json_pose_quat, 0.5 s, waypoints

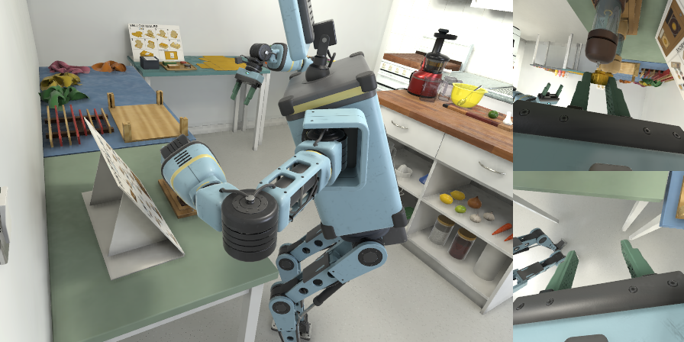R 404 -324 241, 25 42 -87, 86 -51 0, 66. L 451 170 193, 24 -82 -53, 96 28 1, 23. Base. Camera 129 1024 678, 11 -87 -49, -98 -18 11
{"right": {"position": [0.404, -0.324, 0.241], "rotation": [0.126, -0.841, -0.479, -0.217], "gripper": 0.066}, "left": {"position": [0.451, 0.170, 0.193], "rotation": [0.390, 0.526, 0.698, -0.290], "gripper": 0.023}, "base": [0.000, 0.000, 0.000]}

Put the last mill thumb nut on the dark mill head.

{"left": {"position": [0.457, 0.139, 0.186], "rotation": [0.389, 0.528, 0.696, -0.292], "gripper": 0.000}}
